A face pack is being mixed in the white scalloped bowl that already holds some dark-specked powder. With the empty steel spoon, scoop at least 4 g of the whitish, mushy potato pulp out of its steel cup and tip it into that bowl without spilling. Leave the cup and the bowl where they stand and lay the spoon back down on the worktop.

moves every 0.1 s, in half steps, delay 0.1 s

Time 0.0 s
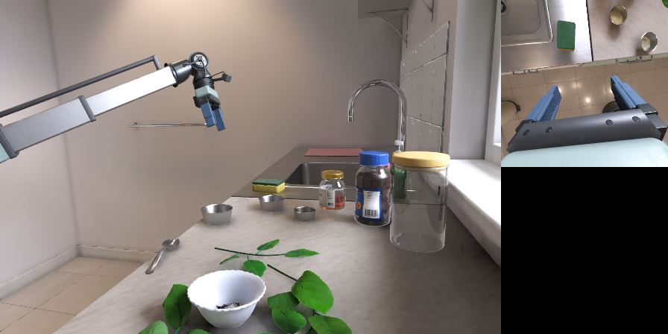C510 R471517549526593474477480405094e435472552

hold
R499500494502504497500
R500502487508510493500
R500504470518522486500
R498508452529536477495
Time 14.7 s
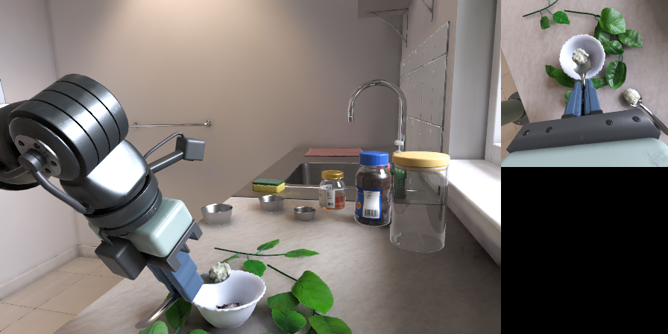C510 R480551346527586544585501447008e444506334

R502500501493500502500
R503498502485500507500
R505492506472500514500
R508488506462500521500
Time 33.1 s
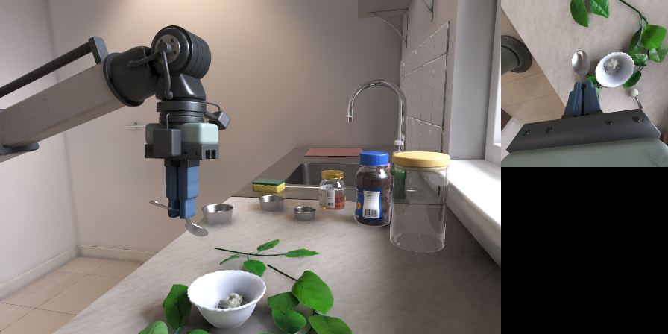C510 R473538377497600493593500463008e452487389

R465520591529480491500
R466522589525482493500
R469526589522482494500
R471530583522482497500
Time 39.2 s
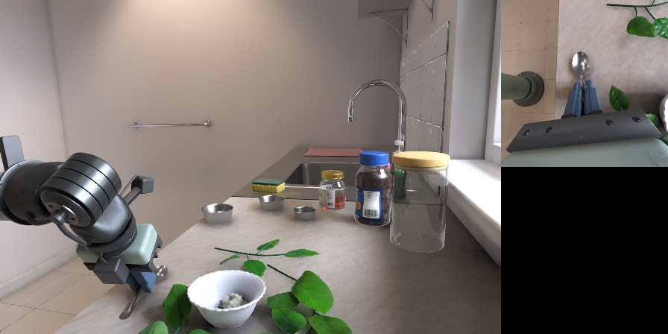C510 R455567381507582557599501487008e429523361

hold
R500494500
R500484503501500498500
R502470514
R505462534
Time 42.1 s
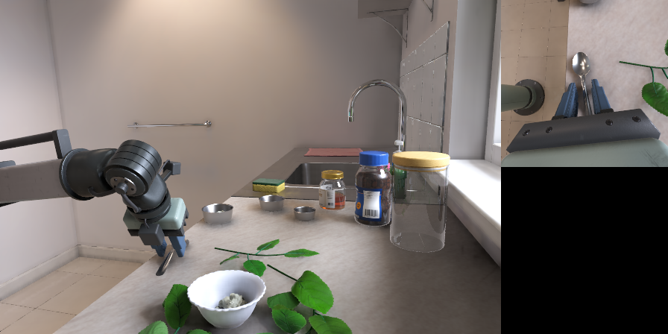C510 R459567413507582557599500488028e432523389

R502482501500500497540
R500462500498502493540
R501440498493506485540
R496428499488508479539
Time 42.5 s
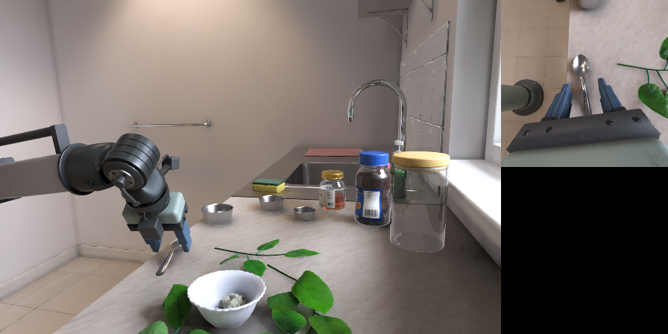C510 R460563413509582557599497488055e431520389

R490430500482510477500
R483440500478512476500
R478446499476514475500
R477452501475514474500
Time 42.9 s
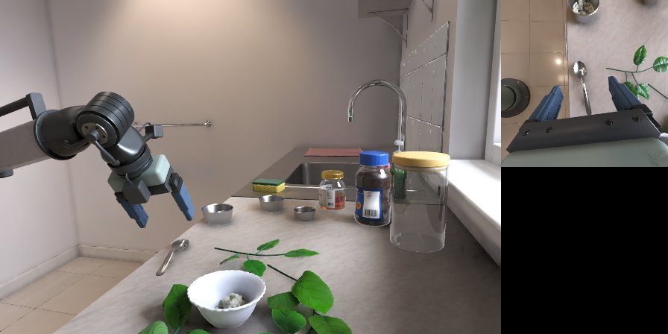C510 R458549413526585546597480483091e420506395

R477454501475512474500
R480460500477510478500
R483470500483508483500
R489480502488506489500
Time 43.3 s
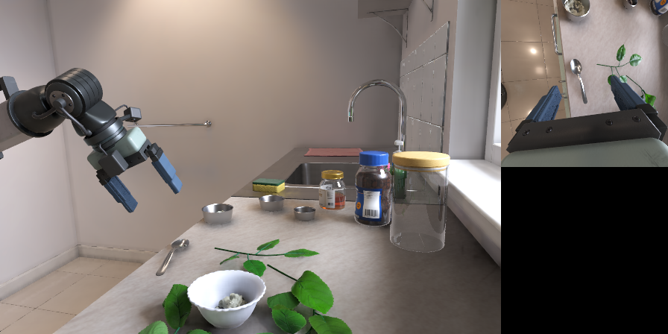C510 R453540413544586527590460480094e405498405

hold
R500498500
hold
hold
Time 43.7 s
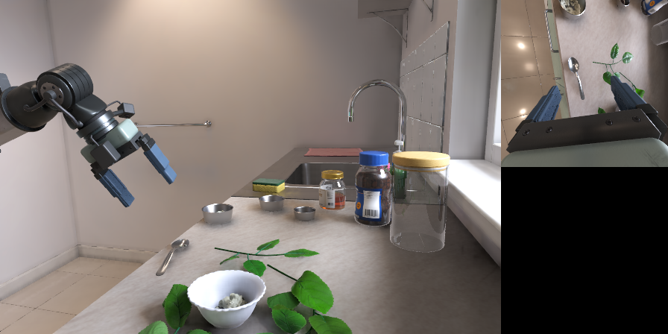C510 R452537413549585522587455480094e401496408

hold
hold
hold
hold
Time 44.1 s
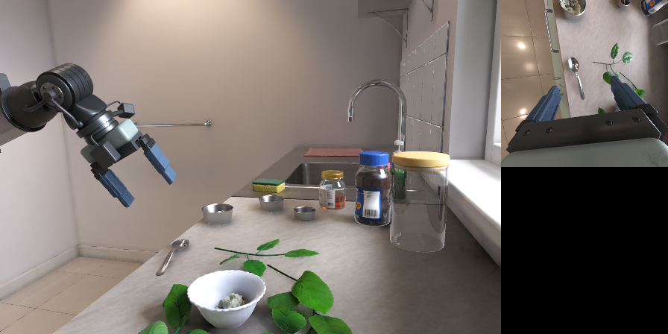C510 R452537413549585522587455480094e401496408

hold
hold
hold
hold
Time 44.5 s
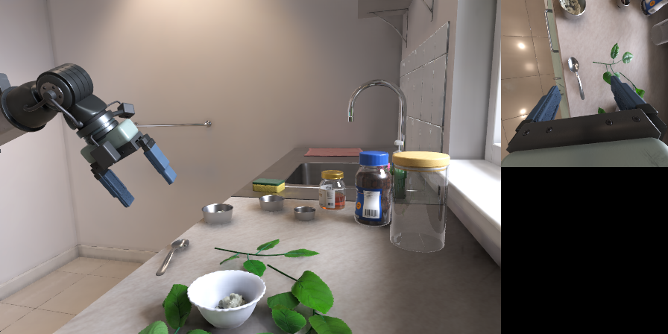C510 R452537413549585522587455480094e401496408

done
